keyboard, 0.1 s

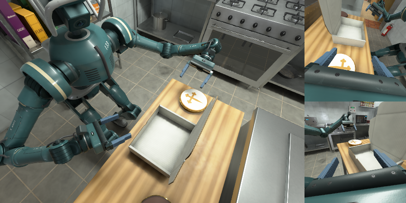R -97 511 237, 84 14 52, 54 -23 -81, 107. L 226 506 497, -53 49 -69, -79 0 61, 107. Base. Camera 1458, 4 82 58, 100 -5 0

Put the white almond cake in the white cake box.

R> d18 f2 w9 k1 j2 L> d8 f4 w2 i2 l2
